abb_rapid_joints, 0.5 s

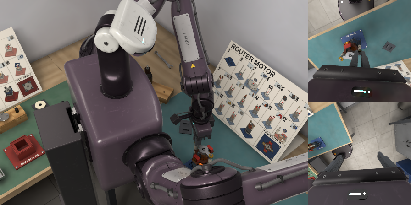R joints 4 141 -7 97 -81 50 96, 368 -492 458, 0 0 -100, 0 -100 0, 110. L joints 136 -3 -136 126 -28 15 -163, 324 24 183, 0 -1 -100, 18 98 -1, 9. Torso joints 855. Base. Camera -113 -636 1269, 25 61 -75, 92 -39 0
T_ROB_R: MoveAbsJ [4.2,141.2,-6.8,97.1,-81.1,50.4,96.1], vmax, fine, tool0;
T_ROB_R: g_MoveTo 110.0;
T_ROB_L: MoveAbsJ [136.0,-2.5,-136.4,126.4,-27.8,15.2,-162.6], vmax, fine, tool0;
T_ROB_L: g_MoveTo 9.0;
Set_torso [855.3];
Set_base [0.0,0.0,0.0];

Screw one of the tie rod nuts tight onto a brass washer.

T_ROB_R: MoveAbsJ [4.2,141.1,-6.8,97.0,-81.1,50.4,96.0], vmax, fine, tool0;
T_ROB_L: MoveAbsJ [136.0,-2.5,-136.3,126.3,-27.9,15.4,-162.4], vmax, fine, tool0;
T_ROB_L: g_MoveTo 20.9;
